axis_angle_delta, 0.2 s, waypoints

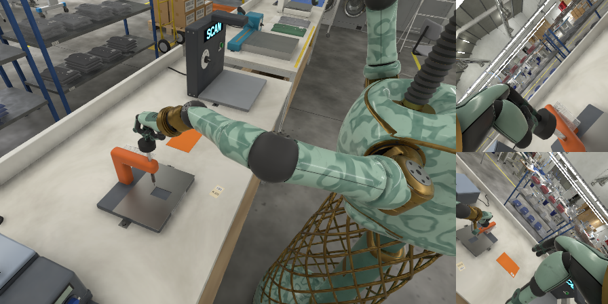R 346 -75 548, 0 0 -100, 100 0 0, 81, tips 13 -10 103, 18 89 104, 3 90 105. L 598 150 232, 33 -2 -94, -94 6 -33, 0, tips 17 -37 68, 15 -38 104, 5 -36 63. Camera 257 555 659, 22 -71 -67, -93 -36 8

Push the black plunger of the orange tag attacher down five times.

right position: 0.1 0.1 0.0; rotation: -0.02 -1.00 0.07 0.1
left position: -1.6 -0.6 1.5; rotation: 0.10 0.98 -0.16 3.3; thumb: 0.0 0.0 0.0; index: -0.1 -0.1 0.0; middle: 0.0 0.0 0.0
